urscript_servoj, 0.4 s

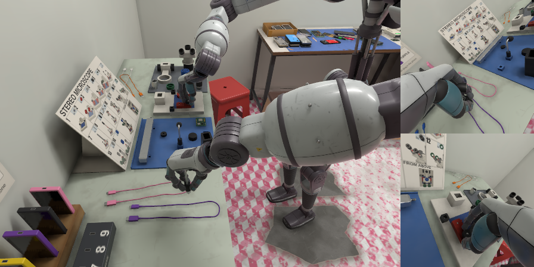R joints 71 42 -85 104 37 -107 133, 629 -238 858, 0 0 -100, 31 -95 0, 20, tips 18 36 153, 34 76 154, 9 79 154. L joints 101 49 -117 85 98 -25 -9, 778 271 913, 0 0 -100, -78 63 0, 5, tips 22 -44 152, 34 -67 154, 9 -71 153. Torso joints 546. Base. Camera 881 694 1478, -24 -72 -65, -95 32 -1
servoj([1.2421, 0.7374, -1.4830, 1.8224, 0.6527, -1.8666, 2.3261]) # right
rq_move(211) # right
set_thumb([0.018, 0.036, 0.153]) # right
set_index([0.034, 0.076, 0.154]) # right
set_middle([0.009, 0.079, 0.154]) # right
servoj([1.7694, 0.8605, -2.0503, 1.4755, 1.7172, -0.4402, -0.1507]) # left
rq_move(245) # left
set_thumb([0.022, -0.044, 0.152]) # left
set_index([0.034, -0.067, 0.154]) # left
set_middle([0.009, -0.071, 0.153]) # left
set_torso([0.546])
set_base([0.000, 0.000, 0.0000])

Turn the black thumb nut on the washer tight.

servoj([1.3231, 0.9227, -1.6426, 1.9759, 0.4705, -1.3628, 1.7588]) # right
rq_move(186) # right
set_thumb([0.021, 0.031, 0.152]) # right
set_index([0.034, 0.084, 0.155]) # right
set_middle([0.009, 0.084, 0.154]) # right
servoj([1.7683, 0.8603, -2.0497, 1.4743, 1.7188, -0.4405, -0.1525]) # left
rq_move(255) # left
set_thumb([0.026, -0.068, 0.143]) # left
set_index([0.031, -0.054, 0.148]) # left
set_middle([0.008, -0.059, 0.147]) # left
set_base([0.000, 0.000, 0.0002])
